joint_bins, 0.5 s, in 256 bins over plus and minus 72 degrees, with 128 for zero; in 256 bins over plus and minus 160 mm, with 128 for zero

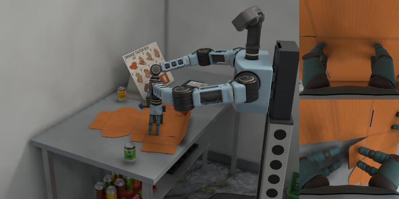R joints 78 41 -92 65 114 -67 -75, 571 -193 13, 0 48 -88, -1 88 48, 34, tips 19 -25 109, 19 25 109, -19 25 109, -19 -25 109. L joints 83 21 -96 82 -96 80 -27, 500 54 14, 1 0 -100, 2 -100 0, 112, tips 18 66 131, 19 -66 131, -19 -66 131, -19 66 131. Torso joints 615. Base. Camera 163 1829 922, 19 -90 -38, -98 -20 0

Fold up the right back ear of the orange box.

130 123 125 130 129 132 133 77 128 128 128 128 128 128 128 128 128 128 128 128 128 128 128 128 128 128 128 231 128 128 128 128 127 129 128 128 128 128 128 128 128 128 128 128
